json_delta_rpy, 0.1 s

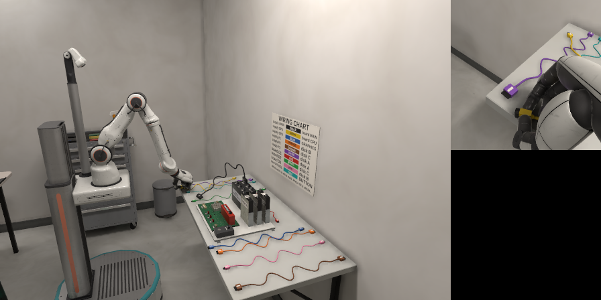R 515 90 5, -8 35 -93, 97 25 1, 0, tips 25 52 154, 26 80 157, 9 62 97, -14 57 87, -30 57 78. Base. Camera 200 -1666 814, 33 90 -29, 94 -34 -1

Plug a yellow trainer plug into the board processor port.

{"arm": {"position": {"x": 3.8, "y": -1.9, "z": 7.7}, "rotation": {"roll": -0.3, "pitch": -1.5, "yaw": -0.5}, "middle": {"middle_x": 0.0, "middle_y": 0.0, "middle_z": -1.5}, "ring": {"ring_x": 0.1, "ring_y": -0.1, "ring_z": -1.4}, "little": {"little_x": 0.1, "little_y": 0.2, "little_z": -1.2}}}
